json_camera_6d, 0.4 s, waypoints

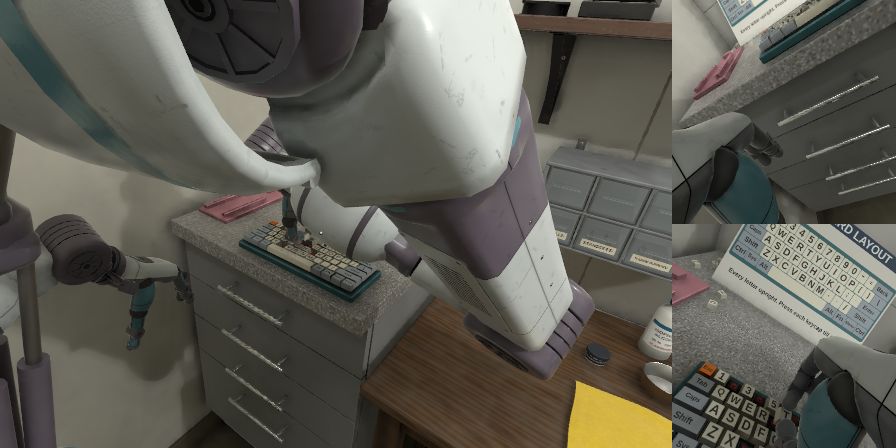R -64 29 836, -6 88 47, 64 -33 70, 3, tips 24 41 133, 27 73 135, 9 55 90. L -349 186 779, -8 87 49, -36 43 -83, 119, tips 22 14 152, 30 -130 154, 6 -130 154. Base. Camera 1332, 7 -88 -47
{"right": {"position": [-0.064, 0.029, 0.836], "rotation": [-0.769, -0.341, 0.540, 0.636, -0.326, 0.699], "gripper": 0.003, "thumb": [0.024, 0.041, 0.133], "index": [0.027, 0.073, 0.135], "middle": [0.009, 0.055, 0.090]}, "left": {"position": [-0.349, 0.186, 0.779], "rotation": [0.928, 0.242, -0.283, -0.364, 0.429, -0.827], "gripper": 0.119, "thumb": [0.022, 0.014, 0.152], "index": [0.030, -0.130, 0.154], "middle": [0.006, -0.130, 0.154]}, "base": [0.000, 0.000, 0.000]}

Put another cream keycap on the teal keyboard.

{"right": {"position": [-0.066, 0.040, 0.841], "rotation": [-0.745, -0.351, 0.568, 0.665, -0.312, 0.679], "gripper": 0.004, "thumb": [0.024, 0.040, 0.133], "index": [0.027, 0.074, 0.135], "middle": [0.008, 0.055, 0.091]}, "left": {"position": [-0.350, 0.186, 0.779], "rotation": [0.928, 0.242, -0.283, -0.364, 0.429, -0.827], "gripper": 0.119, "thumb": [0.021, 0.014, 0.152], "index": [0.030, -0.130, 0.154], "middle": [0.006, -0.130, 0.154]}, "base": [0.000, 0.000, 0.000]}
